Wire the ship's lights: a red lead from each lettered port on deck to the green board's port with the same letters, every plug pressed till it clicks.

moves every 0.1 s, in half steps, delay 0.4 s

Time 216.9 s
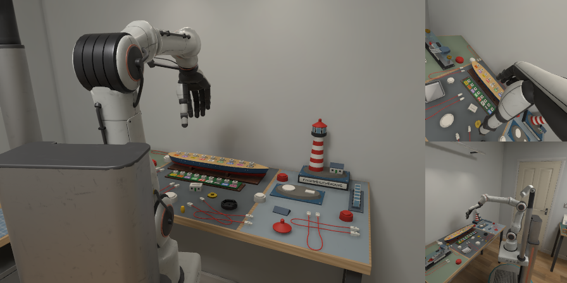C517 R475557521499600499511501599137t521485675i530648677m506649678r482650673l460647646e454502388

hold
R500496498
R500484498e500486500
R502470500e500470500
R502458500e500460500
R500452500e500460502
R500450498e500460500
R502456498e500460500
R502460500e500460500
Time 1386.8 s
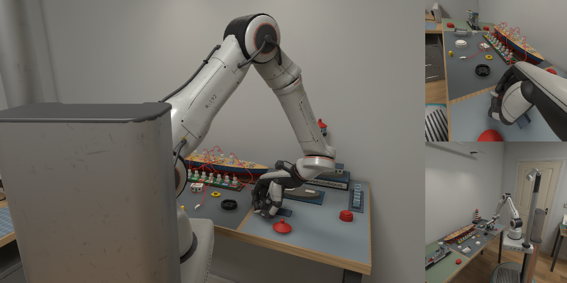C517 R535632476463592487467500594006t525547655i525587657m509562605r486557594l470556585e521493423

R500500498
hold
hold
hold
Rt500501500i500499500
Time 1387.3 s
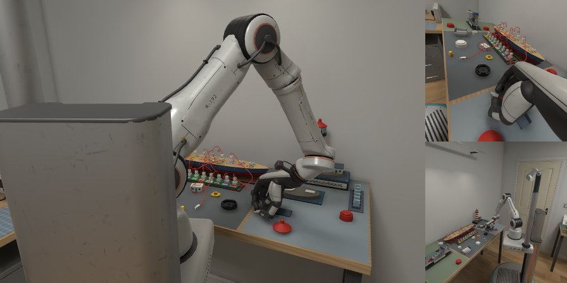C517 R535632476463592487467500594006t525547655i525587657m509562605r486557594l470556585e520493423

Rt500505500i500495500
hold
Ri501495500
Rt500503500i501495500
Rt500499499i500498499
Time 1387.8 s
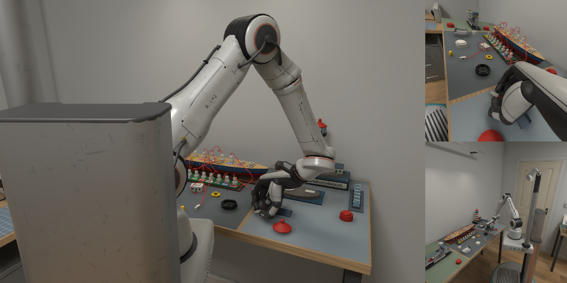C517 R535633476463592487467500594005t525548654i525586657m509562605r486557594l470556585e521493423

Rt500502499i500496498m500500497r500500497l500500498
Rt500503499i500496498m500500495r500500496l500500496
Rt500504499i501496498r500500496l501500496
Rt500503499i500497499m500500495r500500496l501501496
Rm500500496r500500496l501501496
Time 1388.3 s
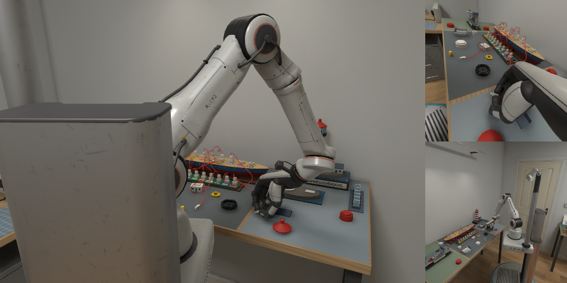C517 R535632476463592487467500594000t525551654i526581657m509562605r486557594l470556585e521493423

Rm500500496r500501496l500501497
Rm500501497l500501498
Rr500502498
R498496500
R498490500
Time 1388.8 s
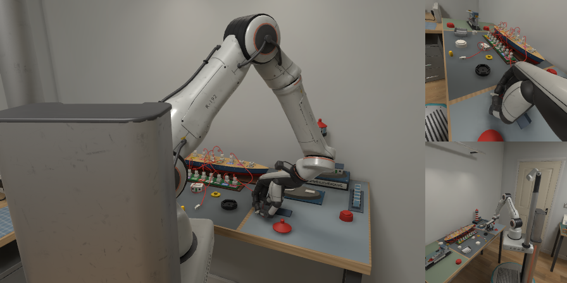C517 R535632476463592487467500594000t524552654i526580657m509562597r486557587l470557578e521493423

R498480500
R498470498
R498462498502500498500
R498456500504500494500
R497440508505498490500
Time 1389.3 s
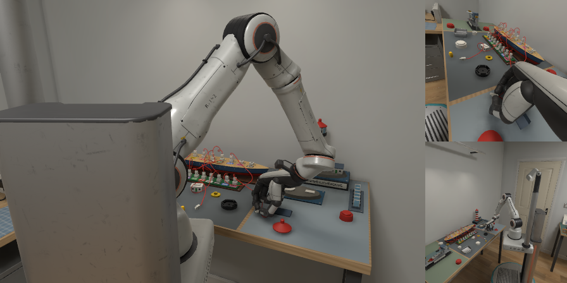C517 R535631476463592487467500594000t524553654i526580657m509563595r486559585l469558577e520492423

R495424516509498487500
R495412535509500485500m500500499r499501499l500500499
R494410557507502487500
R494418577505506492500t501503499i501497498r500501498
R497432591506510494500t501504499i501496498m500500498r500501498l501501498
